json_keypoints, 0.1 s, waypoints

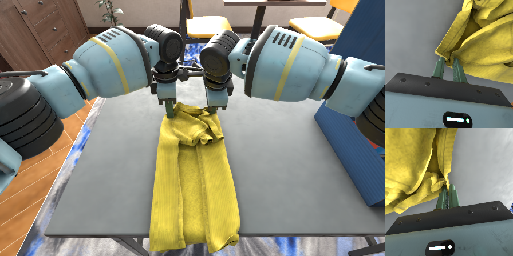R 650 -61 27, 24 0 -97, 97 8 24, 5. L 647 68 16, -3 0 -100, -100 -7 3, 20. Base. Head 0 49. Camera 223 0 421, 66 0 -75, 0 -100 0
{"right": {"points": [621.1, -60.4, 143.2, 637.8, -61.5, 23.7, 661.6, -59.6, 29.6]}, "left": {"points": [650.9, 67.6, 136.4, 627.3, 66.6, 17.0, 667.2, 69.5, 15.8]}, "base": [0.0, 0.0, 0.000], "head": [-0.001, 0.852]}

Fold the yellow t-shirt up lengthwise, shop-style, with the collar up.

{"right": {"points": [621.8, -60.1, 143.2, 638.9, -61.4, 23.9, 660.8, -59.8, 29.1]}, "left": {"points": [646.3, 67.0, 135.1, 628.0, 66.6, 15.7, 656.2, 68.7, 14.7]}, "base": [-0.5, 0.1, 0.000], "head": [-0.002, 0.856]}
